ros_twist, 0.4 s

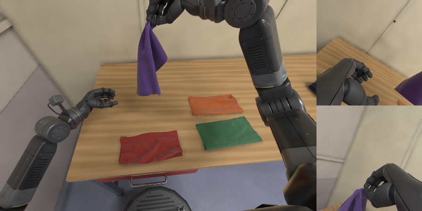R 504 -38 1249, 33 61 -72, 65 41 64, 0, tips 15 46 121, 22 58 125, 4 57 125, -12 53 121, -28 54 109. L 477 138 983, 28 -92 -28, -96 -29 2, 43, tips 15 -17 124, 21 -76 126, 4 -75 125, -12 -76 122, -28 -78 110. Base. Head -6 49. Camera 85 -7 1389, 63 -7 -77, -10 -99 0

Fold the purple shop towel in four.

right_twist: {linear: {x: -0.017, y: 0.004, z: 0.001}, angular: {x: 0.30, y: -0.22, z: 0.53}}
right_gripper: {position: 0.000}
right_thumb: {thumb_x: 0.000, thumb_y: 0.000, thumb_z: 0.000}
right_index: {index_x: 0.000, index_y: 0.000, index_z: 0.000}
right_middle: {middle_x: 0.000, middle_y: 0.000, middle_z: 0.000}
right_ring: {ring_x: 0.000, ring_y: 0.000, ring_z: 0.000}
right_little: {little_x: 0.000, little_y: 0.000, little_z: 0.000}
left_twist: {linear: {x: -0.004, y: -0.001, z: 0.001}, angular: {x: -0.05, y: -0.01, z: -0.13}}
left_gripper: {position: 0.042}
left_thumb: {thumb_x: 0.000, thumb_y: -0.003, thumb_z: 0.000}
left_index: {index_x: 0.000, index_y: 0.000, index_z: 0.000}
left_middle: {middle_x: 0.000, middle_y: 0.000, middle_z: 0.000}
left_ring: {ring_x: 0.000, ring_y: 0.000, ring_z: 0.000}
left_little: {little_x: 0.000, little_y: 0.000, little_z: 0.000}
cmd_vel: {linear: {x: 0.000, y: 0.000}, angular: {z: 0.000}}
head: {pan: 0.00, tilt: 0.00}
